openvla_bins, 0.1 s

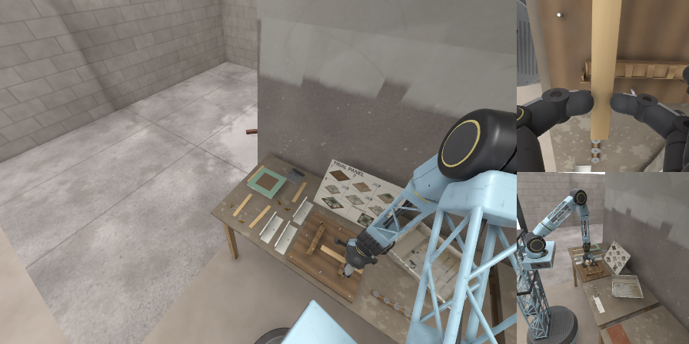R 408 411 899, 3 64 77, 57 -64 51, 16, tips 0 -22 158, 30 96 176, 0 18 160, -30 95 176. Base. Head 46 48. Camera 1085, 0 -67 -74

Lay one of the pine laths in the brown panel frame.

117 133 144 128 128 128 2 128 128 128 128 128 128 128 128 128 128 128 128 128 128 128 128 128
